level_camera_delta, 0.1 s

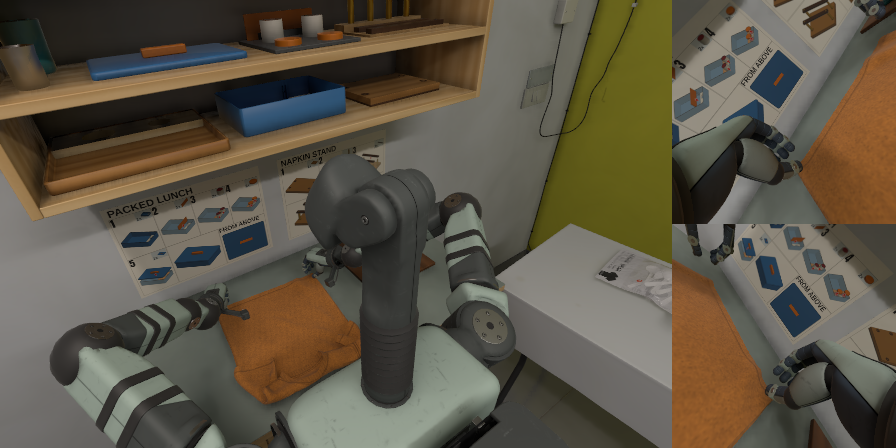R -118 735 846, -30 93 22, -74 -37 56, 13, tips 13 26 105, 18 52 105, 3 52 105, -11 53 102. L -353 736 727, -8 93 36, 19 37 -91, 13, tips 12 -26 105, 18 -52 105, 4 -52 106, -11 -53 102. Base. Camera 800, -3 55 83, 100 6 0

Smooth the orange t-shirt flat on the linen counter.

R487518519500500501501t500500500i500500500m500500499r500501500 L487518520501499500499t500500500i500500500m500500500r500500500 B500500500
